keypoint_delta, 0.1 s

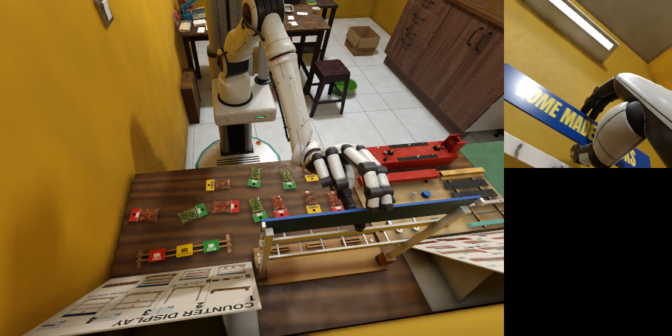R 216 376 192, 12 0 -99, 0 -100 0, 62, tips 21 20 177, 34 103 179, 9 103 178, -14 61 79, -31 60 72. Base. Camera 743, 1 79 61, 100 -1 0

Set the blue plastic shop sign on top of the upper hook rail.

R500500500500511500500487500t500498500i500510500m500509500r500498505l500498504 B500500500
